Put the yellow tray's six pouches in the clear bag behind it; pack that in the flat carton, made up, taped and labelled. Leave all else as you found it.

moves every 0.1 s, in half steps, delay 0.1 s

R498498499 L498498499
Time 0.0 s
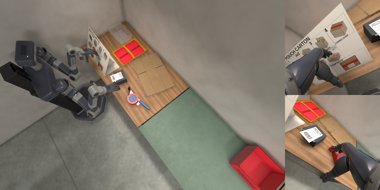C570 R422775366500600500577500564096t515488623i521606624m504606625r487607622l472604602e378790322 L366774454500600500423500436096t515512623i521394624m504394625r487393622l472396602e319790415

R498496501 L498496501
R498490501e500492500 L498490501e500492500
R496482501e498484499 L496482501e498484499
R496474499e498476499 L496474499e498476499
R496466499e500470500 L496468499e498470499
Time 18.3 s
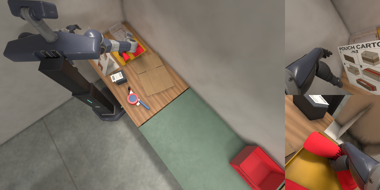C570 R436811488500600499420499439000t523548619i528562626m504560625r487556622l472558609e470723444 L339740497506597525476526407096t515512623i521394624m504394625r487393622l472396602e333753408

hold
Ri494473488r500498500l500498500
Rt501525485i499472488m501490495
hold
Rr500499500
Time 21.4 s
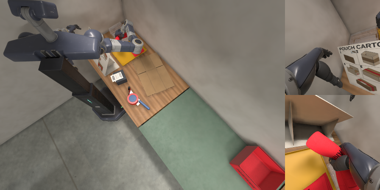C570 R431775510497600500405497530000t520548619i522563627m503558625r487553622l472554610e482711433 L339740498506597525476526407096t515512623i521394624m504394625r487393622l472396602e332753408

R490496537504554502500
R488498536504554502500l500499500e504494498
R488498538504554502500e505488505
R488498538504554502500e501488512
R488496538504554502500t501527483e498490516
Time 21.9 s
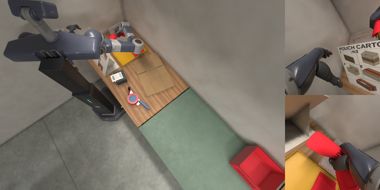C570 R429775521497600504433495574000t520549620i522563627m503558625r487553622l472554610e483711432 L339740498506597525476526406096t515512623i521394624m504394625r487393622l472396602e332753408

R488496538504554503500e490504519
R486498538504554503500
R487498540506554501500
R489498540506556501500i497470487
R491500539506556501500
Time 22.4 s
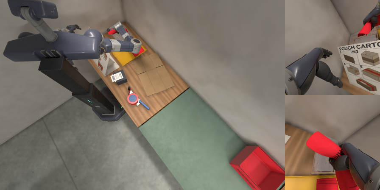C570 R426774533498599510477490597000t520548620i522563627m503558625r487553622l472553610e478715437 L339740498506597525476526406096t515512623i521394624m504394625r487393622l472396602e332753408

R493502539508556501500e445554529
R492504537508556499500e444544537
R490506537508556499500e439534544
R491506539508554499500e436524550
R491504539508554499500e435512558
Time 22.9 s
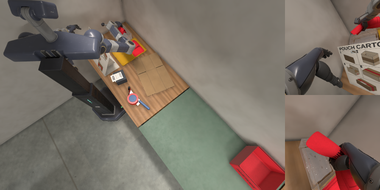C570 R424775545503598517529483594000t520548620i523563627m503558625r487553622l472553610e464729446 L339740498506597525476526407096t515512623i521394624m504394625r487393622l472396602e332753408

R491506539508556499500e433500563
R492504537508552499500
R494502521504532500500
R496500502
hold
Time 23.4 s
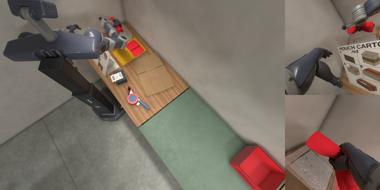C570 R423776554511597520563478575000t520548620i523563627m503558625r487553622l472554610e448729460 L338740498506597525476526406096t515512623i521394624m504394625r487393622l472396602e332753408

hold
hold
hold
hold
R500498498
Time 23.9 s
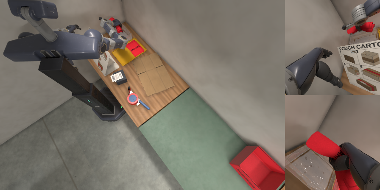C570 R423776554511597520563478575000t520548620i523563627m503558625r487553622l472554610e448729460 L339740498506597525476526407096t515512623i521394624m504394625r487393622l472396602e332753408

hold
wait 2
R497506512504522500500
R495516525508542499500
R492536521506530499500
R495558513
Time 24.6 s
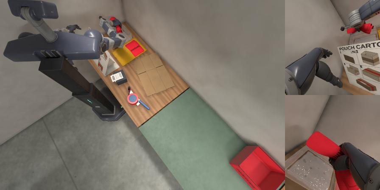C570 R423778557514597520574476563000t520548620i523563627m503558625r487553622l472554610e441728465 L339740497506597525476526407096t515512623i521394624m504394625r487393622l472396602e332753408

R500570504
R502574500
R504574500e467502508
R502568500
R500540500
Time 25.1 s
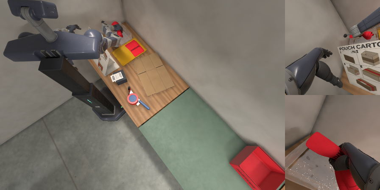C570 R423798559515597520576476560000t520548620i523563627m503558625r487553622l472554610e431729467 L339740498506597525476526407096t515512623i521394624m504394625r487393622l472396602e332753408

R498512498
hold
hold
R502498496
hold
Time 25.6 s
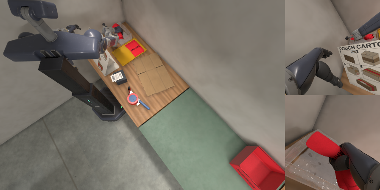C570 R423803559515597521576476560000t520548620i523563627m503558625r487553622l472554610e428730467 L339740498506597525476526407096t515512623i521394624m504394625r487393622l472396602e332753408

Rt500524486i497473489m501490495r500499500l500501500
Rt498507496i497484494m501497498r500505500l500506500
R500496498t496487503i500498498m501506500r500511500l500509500
Rt497479504i503504499m500509500r501511500l500510500
Rt496477504i502506499m500509500r500509500
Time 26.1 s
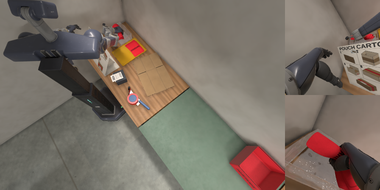C570 R423803559515597520576476560000t518546620i519561626m504559625r487558622l472559610e428730467 L339740498506597525476526406096t515512623i521394624m504394625r487393622l472396602e332753408

Rt498482503i501507500m500505501l500507500
Rt499489501i501502500m500501500
Rm500499500r500501500
Rt500489499i500507500m500507500r500509500l500509499
Rt500491499i499511500m500511500r500512500l500512500
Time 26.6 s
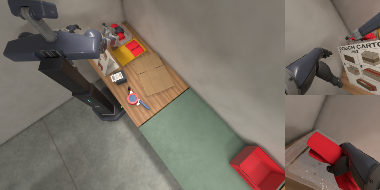C570 R423803559515597520576476560032t514520625i522568625m504567625r487567622l473569610e428730467 L339740498506597525476526407096t515512623i521394624m504394625r487393622l472396602e332753408

Rt501496500
Rt501501500l500505500
Rm500502500
Rt500502500
Rt500493500i500508500m500508500r500508500l500508500
